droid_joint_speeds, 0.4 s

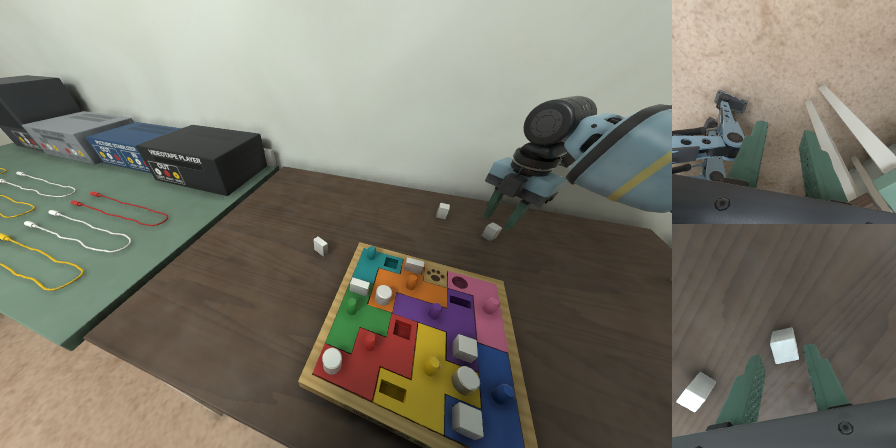R joints 126 49 -80 72 87 -100 -94, 617 -395 59, 0 0 -100, -89 -45 0, 37. L joints 121 135 -62 137 111 -104 -69, 171 503 113, 0 -1 -100, 96 26 0, 31. Torso joints 270. Base. Head -3 40. Camera 239 -4 379, 76 -4 -65, -5 -100 0

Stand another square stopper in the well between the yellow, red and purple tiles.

[-0.04, 0.01, 0.00, 0.01, -0.01, 0.04, 0.00, 0.66, 0.00, 0.00, 0.00, 0.00, 0.00, 0.00, 0.00, 0.72, 0.000, 0.000, 0.000, 0.000, 0.00, 0.00]
